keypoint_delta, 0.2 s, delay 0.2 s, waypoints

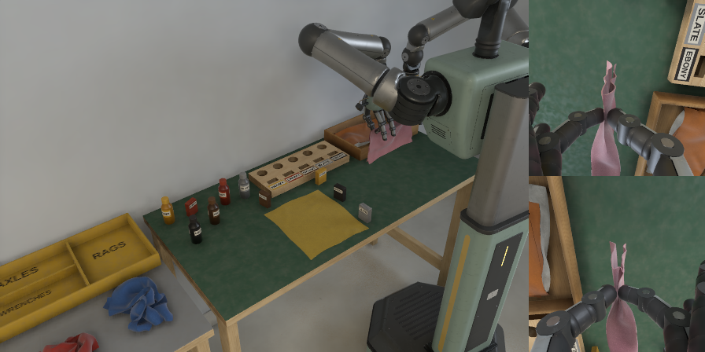R 512 874 1655, 2 100 -6, 60 -6 -80, 0, tips 0 -9 144, 23 87 142, 0 9 144, -23 78 145. L 357 872 1549, 3 100 -4, -60 5 80, 0, tips 0 -1 144, 23 -78 145, 0 -19 145, -23 -78 145. Base. Camera 1083, -3 57 82, 100 6 0

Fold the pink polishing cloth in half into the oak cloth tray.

R494498589495500510490503516t500506498i500503498m500493498r500500500 L489498596498499502498500502t500494497i500499500m500509497r500500500 B500499499
